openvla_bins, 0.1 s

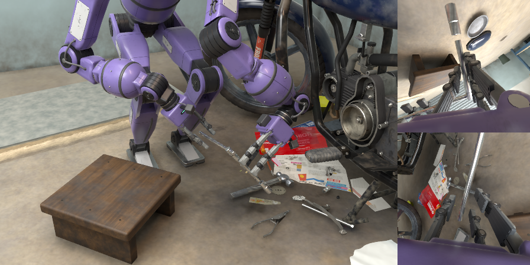R 21 10 1457, 64 62 45, -66 75 -11, 40. L 153 95 1330, -62 76 -18, 38 10 -92, 15. Camera 998, 0 -88 -48

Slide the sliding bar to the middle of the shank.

128 128 128 128 128 128 0 128 128 128 128 128 128 0
